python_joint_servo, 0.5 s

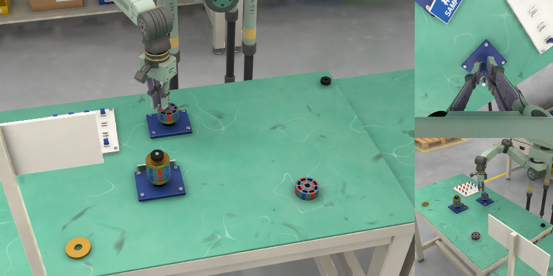R joints 95 109 -84 114 -70 88 66, 581 -249 107, 0 0 -100, -72 -70 0, 12. Torso joints 618. Base. Camera 1831 -388 1088, -73 16 -67, 21 98 0
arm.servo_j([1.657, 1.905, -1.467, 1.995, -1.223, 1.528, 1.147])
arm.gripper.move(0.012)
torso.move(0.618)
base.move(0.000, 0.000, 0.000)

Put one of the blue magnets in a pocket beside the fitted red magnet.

arm.servo_j([1.655, 1.891, -1.493, 2.007, -1.247, 1.508, 1.152])
arm.gripper.move(0.007)
